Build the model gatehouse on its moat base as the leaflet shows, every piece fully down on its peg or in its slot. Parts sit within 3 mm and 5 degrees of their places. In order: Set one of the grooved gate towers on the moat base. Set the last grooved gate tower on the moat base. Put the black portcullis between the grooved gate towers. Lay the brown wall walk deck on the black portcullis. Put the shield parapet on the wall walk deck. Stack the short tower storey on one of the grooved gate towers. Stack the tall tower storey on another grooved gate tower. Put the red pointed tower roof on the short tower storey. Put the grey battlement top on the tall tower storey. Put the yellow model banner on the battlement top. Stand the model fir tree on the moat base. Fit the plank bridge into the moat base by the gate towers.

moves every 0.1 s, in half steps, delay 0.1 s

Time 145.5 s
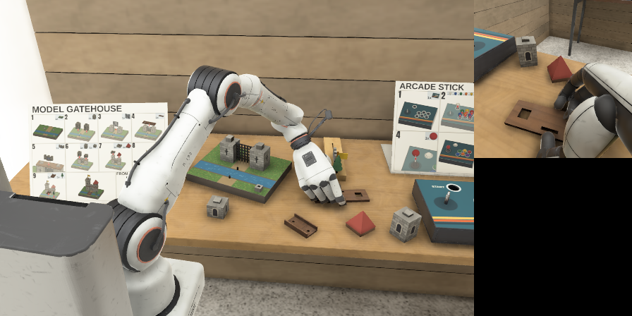C532 R576697510554584501502500400028t523531657i524600657m509561606r486557594l470556584e486592471

Rt500503499i500498499m500500495r500500496
Rm500500496r500501496l501501497
Rm500501497
Ri500497499m500501498r500501498l500501498
Rt500504499m500501497r500501498l500501498
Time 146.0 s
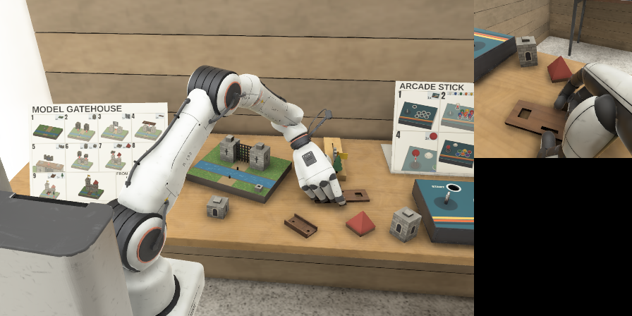C532 R576697510554584501502500400027t523533657i523600657m509562598r486558587l470557579e486592471

R499494498i501496498m500501497r500501497l500501498
R499478498t500505498i501495498m500501497r500501497l500501498
R500454500500496500500t500506498m501500497r499501497l500501497
R497434499500490500500t501508496i501493497m501500497r499501497
R488424503500482500500m500501497r500501497l501500498
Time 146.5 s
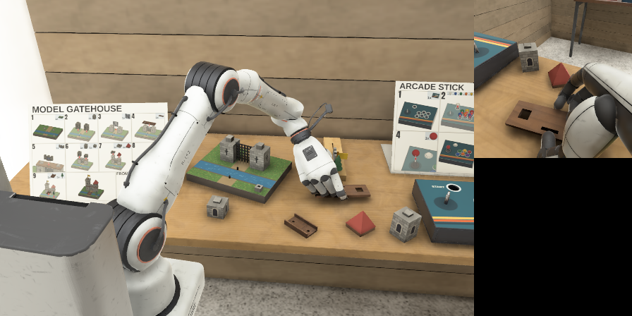C532 R576690511554584502504500400028t523533657i523600657m509563593r486559583l469559575e485589469

R474428510500472500500i501492497m500501497r500501497l501500498
R461434516500464500500
R456442518499462498500
R455448521499462498500
R455452521500464500500
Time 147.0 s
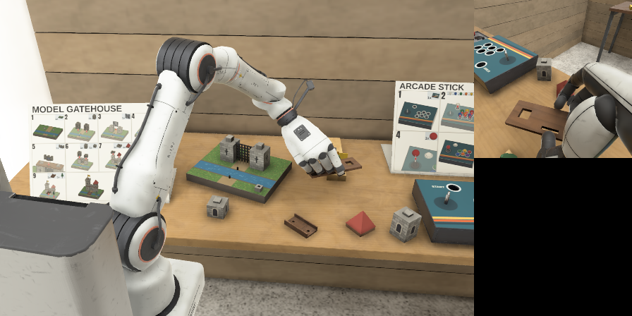C532 R566671516550584520537500407028t524532656i523600657m509564590r486560580l469559573e471569455

R455450521500462500500
R455452521500462500500
R456454520501462502500
R457452522501462502500
R457452522500462500500
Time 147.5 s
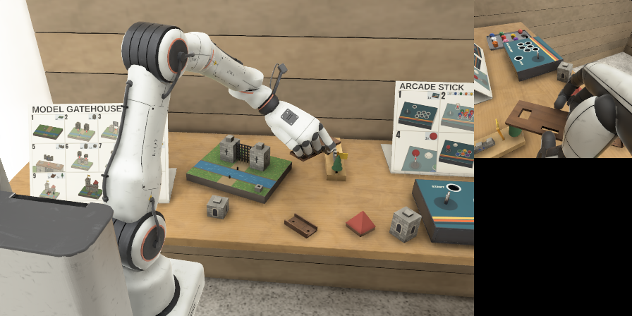C532 R555659522541584535565500424028t524532656i523600657m509564590r486560580l469559573e461560442

R457452522500462500500
R457454522500462500500
R457452522500462500500
R457452522501462502500
R459452521501462502500
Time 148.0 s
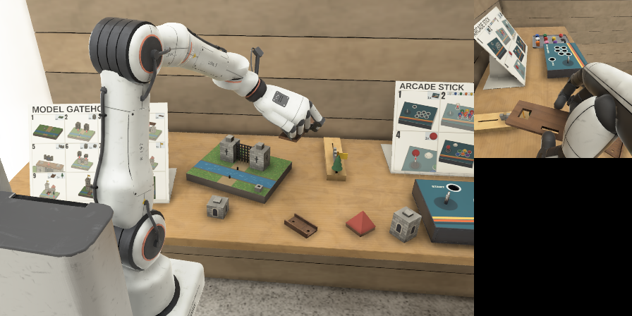C532 R541644530525584548589500455028t524532655i523600657m509564590r486560580l469559573e451554424

R460452523501462502500
R460452523501462502500
R458452524501460502500
R458452524501460502500
R461452525501460502500
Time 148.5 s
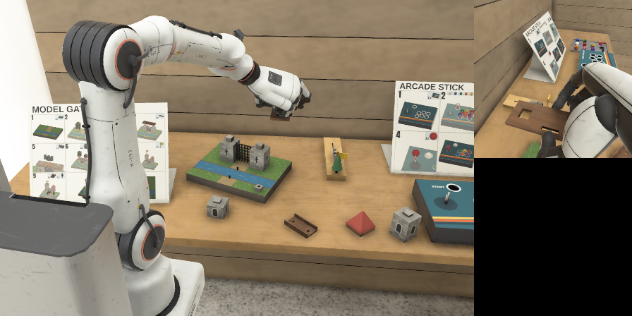C532 R529632536507584553599500486028t524532655i523600657m509564590r486560580l469559573e446553415

R461452525501462502500
R461452525501462502500
R459452525501460502500
R460452527501460502500
R460452527501460502500
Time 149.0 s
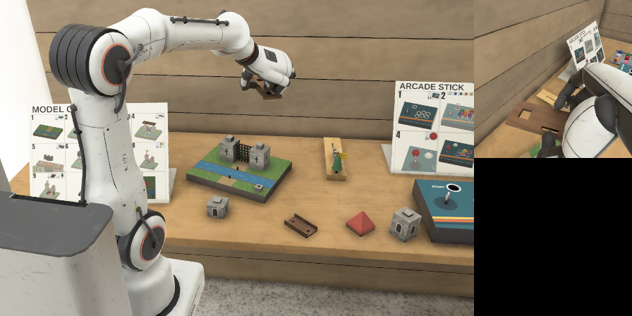C532 R517619543487585552597501523028t524532655i523600657m509564590r486560580l469559573e443552409

R460456527503462501500
R461466526503462501500
R463484526501460502500
R469510523502460504500
R478544519502462504500
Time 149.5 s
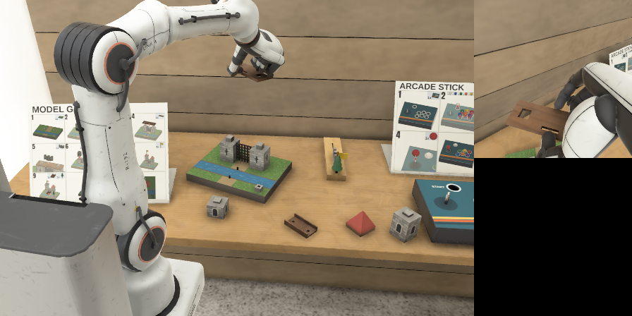C532 R506611550470585544583500556028t524532655i523600657m509564590r486560580l469559573e444552411

R490580511502466504500
R498608505502472504500
R502618504502476504500
R503618503501476502500
R503620503501476502500
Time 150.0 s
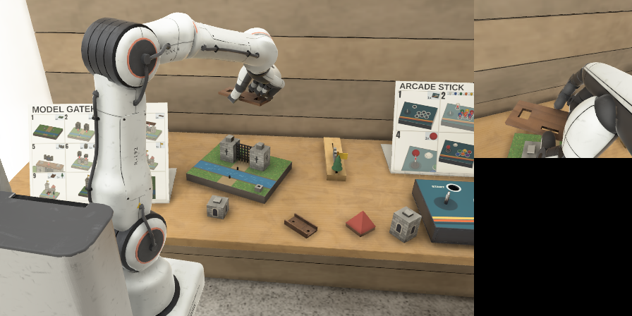C532 R503637552457584533562501579028t524532655i523600657m509564590r486560580l469559573e454554423

R503614501501478502500
R503608501501482502500
R503592501501486502500
R502570499501492502500
R499546498
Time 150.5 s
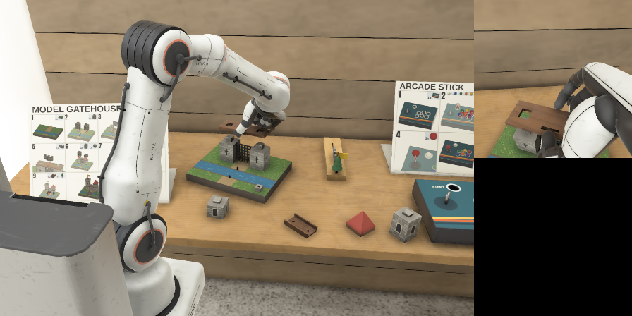C532 R503661552452584525548501587028t524532655i523600657m509564590r486560580l469559573e464558434

hold
R500504500500500500500
R500500500t499508498m500500499r500501499l500501500
hold
R499504498
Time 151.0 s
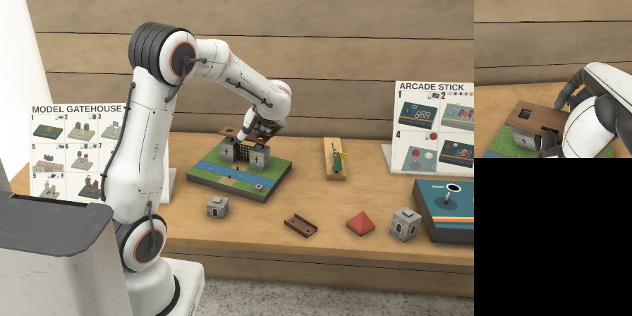C532 R503665552451584525548501588028t523532656i523600657m509564589r486561580l469559572e466559436

R501508497503500501500
R501514497505500502500
R499514498
R500512500503500501500
R500510500
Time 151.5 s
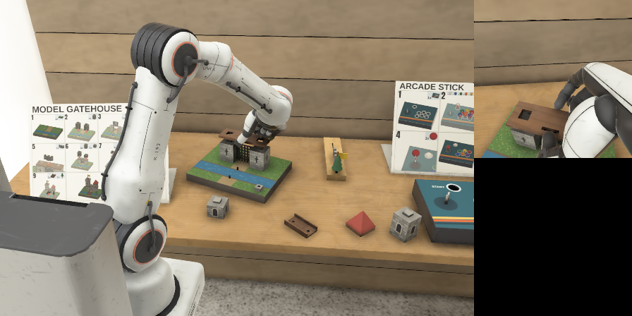C532 R503667552451583527548500588028t522532656i523600657m509564589r486561579l469560572e467560437

R499510498
R499506498
hold
R499506498
R500506500
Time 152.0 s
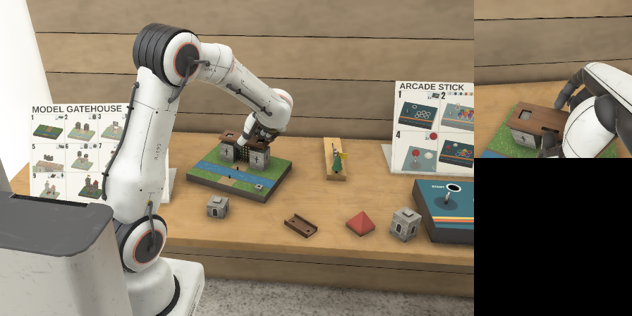C532 R503668552451582528548499588028t522532656i523600657m509564589r486561579l469560572e468560438

hold
R500504500
hold
hold
R501506497
R500512496
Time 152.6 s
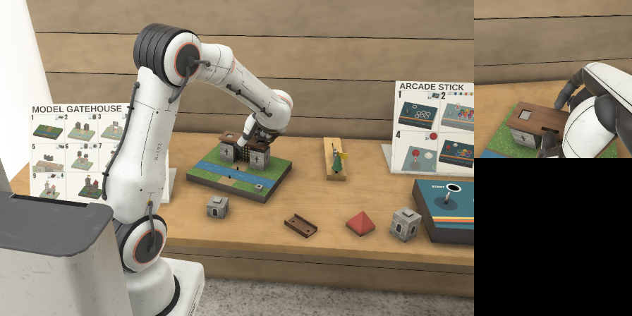C532 R503669552451582528548499588028t522532656i523600657m509564589r486561579l469560572e468560438

R500514496
R499512498
R499512498
R499514498
hold
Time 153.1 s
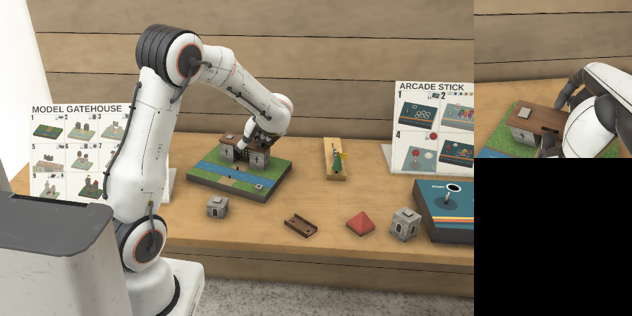C532 R503672551451582528548499588028t523532656i523600657m509564589r486561579l469560572e469561439

hold
Rt500506498i501494497
Rt500502499i500498499
Rt500499501i500501500
Rt498499503
Rt499498505i499502502
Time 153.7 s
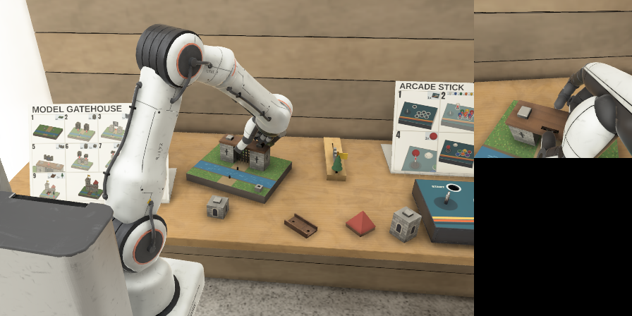C532 R503672551451583527548499588030t522531658i523601657m509564589r486561579l469560572e469561439

Rt501497506i499503504
Ri499502503
Rt498500502
Rt497501499
Rt499501498
R499504498t500501498
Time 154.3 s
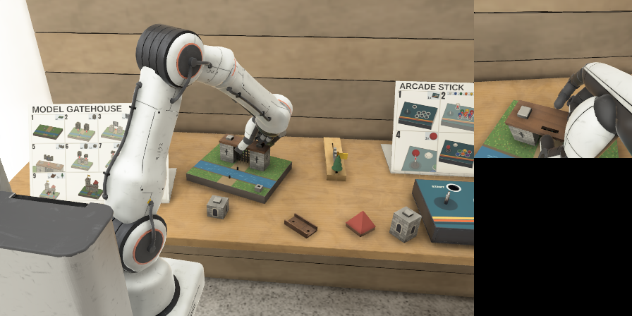C532 R503672551451583527548499588033t521529662i522604660m509564589r486561579l469560572e469561439

R499502498t501501499
R499500498
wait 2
Ri500501501m500500501r500500501
Rt500499500i500501502m500499507r500500504l500500504
R500500500m500497510r500498505l501497507
R504490498t500499500m500498511r500497509l501496508
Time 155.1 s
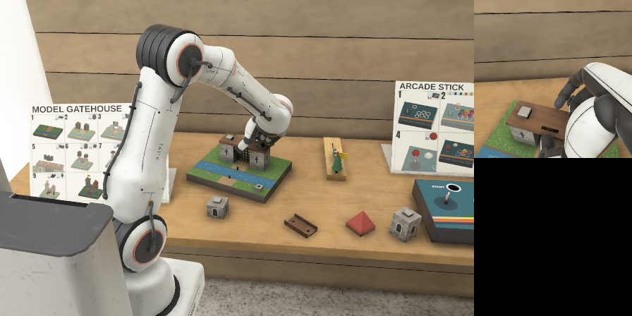C532 R503672551451583527548499588033t522530661i522605662m509563594r486561582l469559575e469561439

R505476496t500499500m499500508r500498507
R508462494m499501505r499501505l501498504
R510450493m500501503r500500503l501500503
R516434491m500500502r500500503
R517430490r500499502
